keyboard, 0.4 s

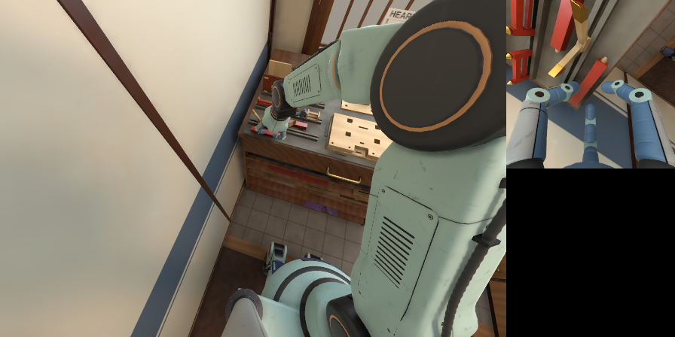R 66 577 427, -10 96 27, -29 23 -93, 38, tips 0 -27 147, 24 13 147, -24 13 146. Base. Camera 641, 0 91 42, 100 0 0

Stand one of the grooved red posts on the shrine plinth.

> a4 f17 w4
